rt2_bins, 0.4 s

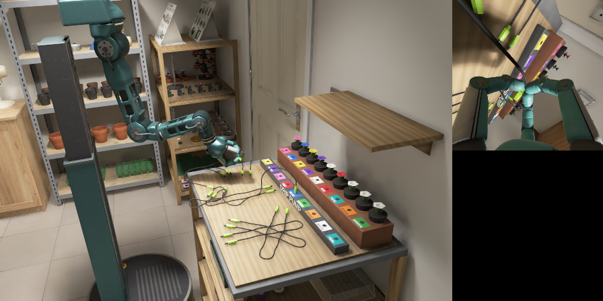R 520 -169 120, 84 -11 -53, 53 -3 85, 3, tips 0 -15 136, 3 2 136, -9 5 135. Base. Camera 75 -1482 808, 25 87 -43, 95 -30 -5

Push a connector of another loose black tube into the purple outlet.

0 162 123 144 198 82 73 255 128 129 127 127 127 127 129 128 127 128 128 128
